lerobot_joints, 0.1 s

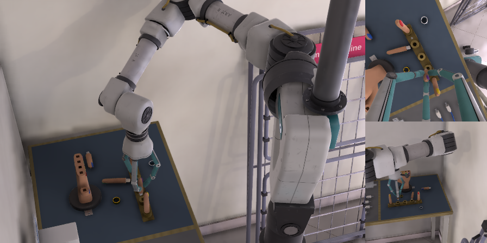R joints 92 51 -119 112 -101 64 101, 401 -192 84, 1 0 -100, -79 61 -1, 9, tips 0 -11 199, 10 5 200, -9 5 199. Torso joints 456. Base. Camera 202 904 1357, 5 -73 -68, -100 -7 0
{"j1.pos": 91.8, "j2.pos": 51.4, "j3.pos": -118.9, "j4.pos": 112.3, "j5.pos": -100.9, "j6.pos": 64.3, "j7.pos": 101.1, "grip.pos": 5, "thumb_x.pos": 0.0, "thumb_y.pos": -11.0, "thumb_z.pos": 198.8, "index_x.pos": 9.7, "index_y.pos": 5.4, "index_z.pos": 199.7, "middle_x.pos": -9.1, "middle_y.pos": 5.4, "middle_z.pos": 199.5, "t1.pos": 456.1, "forward.pos": 0.0, "left.pos": 0.0, "turn_left.pos": 0.0}

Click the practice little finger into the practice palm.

{"j1.pos": 95.7, "j2.pos": 52.0, "j3.pos": -115.7, "j4.pos": 107.6, "j5.pos": -93.7, "j6.pos": 68.8, "j7.pos": 96.2, "grip.pos": 0, "thumb_x.pos": 0.0, "thumb_y.pos": -1.3, "thumb_z.pos": 195.5, "index_x.pos": -4.6, "index_y.pos": -2.3, "index_z.pos": 194.0, "middle_x.pos": 5.0, "middle_y.pos": -2.4, "middle_z.pos": 193.8, "t1.pos": 456.1, "forward.pos": 0.0, "left.pos": 0.0, "turn_left.pos": 0.0}
